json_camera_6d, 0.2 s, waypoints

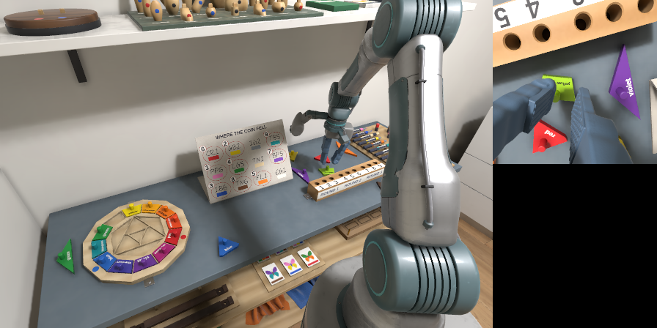R 286 -15 993, -5 80 60, -99 -10 4, 22. Base. Camera 1467, 1 -80 -59
{"arm": {"position": [0.286, -0.015, 0.993], "rotation": [-0.092, 0.593, -0.800, -0.994, -0.095, 0.044], "gripper": 0.022}, "base": [0.000, 0.000, 0.000]}

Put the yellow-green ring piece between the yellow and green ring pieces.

{"arm": {"position": [0.300, -0.017, 1.015], "rotation": [-0.179, 0.579, -0.796, -0.983, -0.138, 0.120], "gripper": 0.022}, "base": [0.000, 0.000, 0.000]}
